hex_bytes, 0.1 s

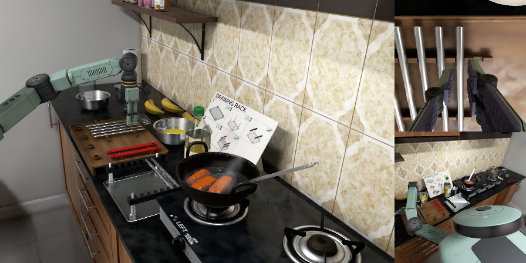R -261 592 1497, 0 100 0, 46 0 -89, 18. Base. Camera 699, 1 39 92, 100 -4 0

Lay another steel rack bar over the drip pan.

72D80F88A8098067FDD98800800800
